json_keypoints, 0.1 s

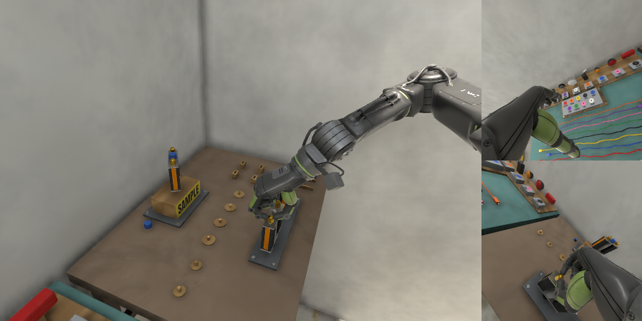R 390 -330 114, 2 2 -100, 99 11 2, 2, tips 18 33 107, 19 56 108, 7 45 63, -10 43 56, -22 42 51. L 511 320 382, 0 0 -100, -100 0 0, 96, tips 15 12 123, 21 -106 124, 4 -106 125, -13 -107 122, -28 -104 102. Base. Camera 401 137 547, 11 -85 -52, -99 -14 3
{"right": {"points": [388.0, -332.1, 233.9, 378.7, -330.9, 113.8, 401.0, -328.6, 114.2], "thumb": [18.1, 33.2, 106.7], "index": [18.6, 56.4, 108.1], "middle": [6.6, 45.0, 62.5], "ring": [-10.4, 43.1, 55.6], "little": [-22.2, 42.2, 50.9]}, "left": {"points": [511.3, 320.0, 502.2, 453.2, 319.9, 382.3, 569.2, 319.9, 382.1], "thumb": [15.0, 12.0, 123.1], "index": [21.1, -105.6, 124.2], "middle": [4.0, -106.2, 125.3], "ring": [-12.5, -106.9, 121.5], "little": [-28.1, -104.4, 102.2]}, "base": [0.0, 0.0, 0.000]}

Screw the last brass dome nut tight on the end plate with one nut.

{"right": {"points": [388.2, -331.8, 233.8, 380.2, -330.5, 113.6, 400.1, -328.4, 114.0], "thumb": [18.1, 34.3, 106.7], "index": [18.6, 55.5, 108.2], "middle": [6.6, 45.0, 62.4], "ring": [-10.1, 42.6, 55.8], "little": [-21.7, 41.8, 51.0]}, "left": {"points": [511.9, 320.2, 502.0, 453.7, 319.9, 382.1, 569.7, 319.9, 381.9]}, "base": [0.0, 0.1, 0.000]}
